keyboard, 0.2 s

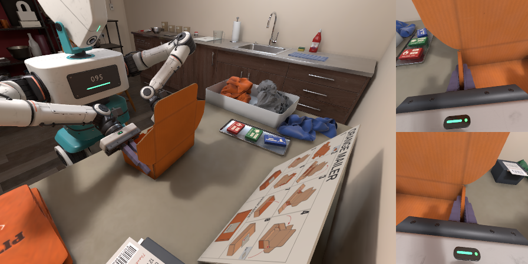R -155 455 436, 71 52 -47, -55 0 -83, 8. L -29 467 628, 69 56 -45, -55 0 -84, 9. Base. Camera 495, 1 57 82, 100 -2 0

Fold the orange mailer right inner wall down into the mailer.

R> d2 f3 w1 z10 L> x1
